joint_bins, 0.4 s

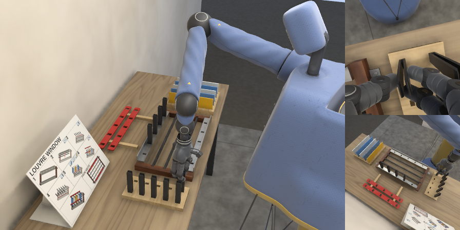R joints 104 -5 -110 122 -65 1 118, 433 190 120, 0 0 -100, -12 99 0, 7, tips 0 -16 177, 15 16 178, -15 11 178. Torso joints 729. Base. Camera -242 1155 1213, 51 -66 -55, -78 -62 3

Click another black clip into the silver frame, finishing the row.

130 129 130 129 127 130 129 0 128 146 119 128 114 122 128 116 121 128 128 128 128
